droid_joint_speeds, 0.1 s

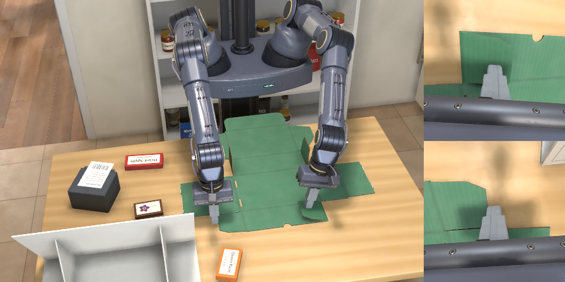R joints -1 78 -13 42 -8 54 3, 687 -207 13, 10 0 -99, 0 -100 0, 0. L joints -2 80 6 40 -15 55 9, 687 73 28, 10 -24 -97, -2 -97 24, 0. Torso joints 590. Base. Camera 1828 -299 1218, -78 7 -62, 13 99 -5

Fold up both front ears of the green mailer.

[0.01, 0.03, 0.00, -0.05, 0.00, 0.03, 0.00, 1.00, 0.02, 0.13, 0.00, -0.11, 0.00, -0.03, -0.03, 1.00, 0.000, 0.000, 0.000, 0.00]
